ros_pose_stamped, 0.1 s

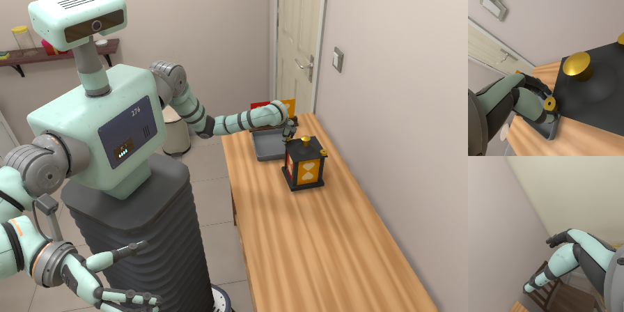R 446 -341 582, 61 75 -26, 77 -63 0, 81, tips 13 -10 103, 18 89 104, 3 90 105. L 309 545 180, 0 1 -100, -2 -100 -1, 34, tips 13 -16 105, 21 -63 106, 5 -62 105. Base. Camera 709 -501 1008, -41 65 -63, 87 49 -6
right_pose: {position: {x: 0.4463, y: -0.3415, z: 0.5815}, orientation: {x: -0.718, y: -0.342, z: -0.549, w: 0.258}}
right_gripper: {position: 0.0806}
right_thumb: {thumb_x: 0.0126, thumb_y: -0.0103, thumb_z: 0.1033}
right_index: {index_x: 0.0178, index_y: 0.0890, index_z: 0.1043}
right_middle: {middle_x: 0.0034, middle_y: 0.0896, middle_z: 0.1053}
left_pose: {position: {x: 0.3093, y: 0.5446, z: 0.1795}, orientation: {x: -1.000, y: 0.011, z: -0.002, w: 0.005}}
left_gripper: {position: 0.0344}
left_thumb: {thumb_x: 0.0127, thumb_y: -0.0158, thumb_z: 0.1047}
left_index: {index_x: 0.0205, index_y: -0.0631, index_z: 0.1056}
left_middle: {middle_x: 0.0054, middle_y: -0.0624, middle_z: 0.1051}
base: {forward: 0.0000, left: 0.0000, turn_left: 0.000}

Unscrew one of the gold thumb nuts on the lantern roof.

right_pose: {position: {x: 0.4454, y: -0.3404, z: 0.5819}, orientation: {x: -0.718, y: -0.342, z: -0.549, w: 0.257}}
left_pose: {position: {x: 0.3085, y: 0.5444, z: 0.1785}, orientation: {x: -0.970, y: 0.244, z: -0.002, w: 0.000}}
left_gripper: {position: 0.0341}
left_thumb: {thumb_x: 0.0129, thumb_y: -0.0155, thumb_z: 0.1047}
left_index: {index_x: 0.0205, index_y: -0.0631, index_z: 0.1055}
left_middle: {middle_x: 0.0054, middle_y: -0.0623, middle_z: 0.1051}
base: {forward: 0.0001, left: -0.0001, turn_left: 0.000}
